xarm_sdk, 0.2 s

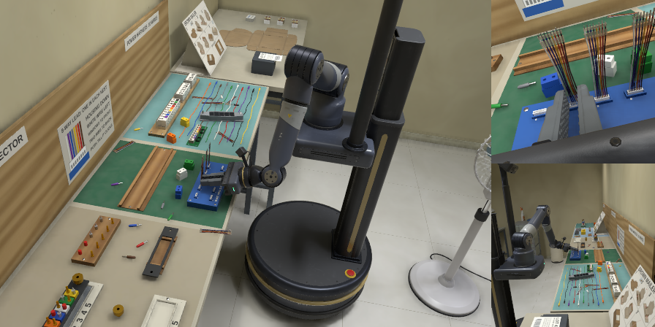R 411 423 52, 95 -1 -30, 0 -100 5, 13. Base. Camera 165 1489 922, 9 -80 -59, -98 -17 8
arm.set_servo_cartesian([411.4, 423.1, 52.0, 171.5, -72.1, 8.1])
arm.set_gripper_position(101)
base.move(0.0, 0.0, 0.0)

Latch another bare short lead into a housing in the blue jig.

arm.set_servo_cartesian([412.7, 424.8, 51.4, 171.6, -71.9, 8.1])
arm.set_gripper_position(1)
base.move(0.0, -0.1, 0.0)
